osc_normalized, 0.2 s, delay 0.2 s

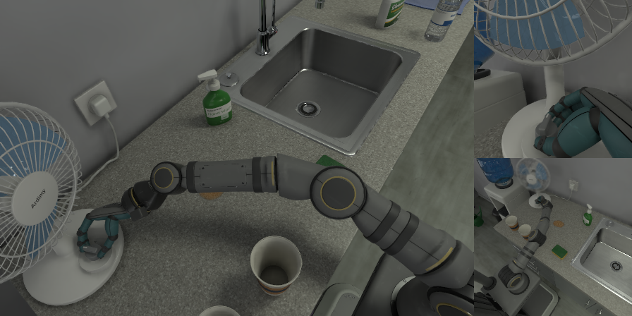R 657 327 961, -16 79 -60, 94 30 14, 24, tips 14 21 104, 19 58 105, 4 57 105. Camera 252 310 1542, 42 -45 -79, -79 -61 -7

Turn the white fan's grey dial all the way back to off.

[0.000, 0.000, 0.000, 0.000, 0.000, 0.000, 0.41, 0.006, -0.120, 0.038, 0.006, 0.081, 0.022, 0.000, 0.041, 0.010]
